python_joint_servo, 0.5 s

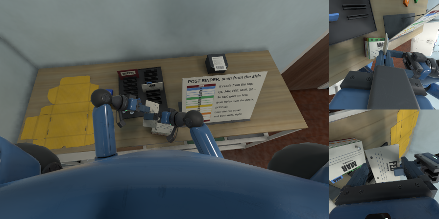R joints -26 -19 125 35 -68 24, 348 50 171, 27 73 -63, -12 68 73, 94. L joints 5 -10 125 45 -105 -1, 385 89 192, 12 -67 -73, -26 -73 63, 7. Torso joints 753. Base. Head 0 66. Camera 90 0 855, 41 0 -91, 0 -100 0
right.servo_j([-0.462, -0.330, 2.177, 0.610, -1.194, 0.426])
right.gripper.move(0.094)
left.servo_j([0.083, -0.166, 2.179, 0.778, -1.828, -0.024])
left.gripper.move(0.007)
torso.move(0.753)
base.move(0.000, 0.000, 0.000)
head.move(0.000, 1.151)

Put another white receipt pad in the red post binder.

right.servo_j([-0.485, -0.304, 2.126, 0.616, -1.164, 0.429])
left.servo_j([0.083, -0.168, 2.181, 0.778, -1.828, -0.025])
left.gripper.move(0.000)
